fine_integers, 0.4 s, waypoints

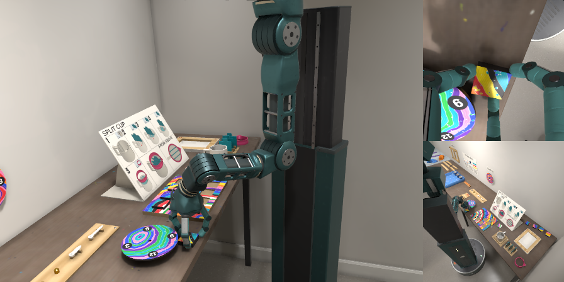R 339 -128 18, 0 0 -100, -13 99 0, 52, tips 0 -34 152, 30 17 152, -30 18 152. Base. Camera 888 521 602, -68 -66 -33, -68 73 -6
33867,-12838,1848,-2101,31330,8,5238,0,-3423,15210,2963,1710,15224,-3034,1751,15228,0,0,0

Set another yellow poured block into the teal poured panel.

33426,-12542,2063,-2100,31328,4,3728,0,-2276,14826,1326,747,14618,-1406,793,14641,26,0,4
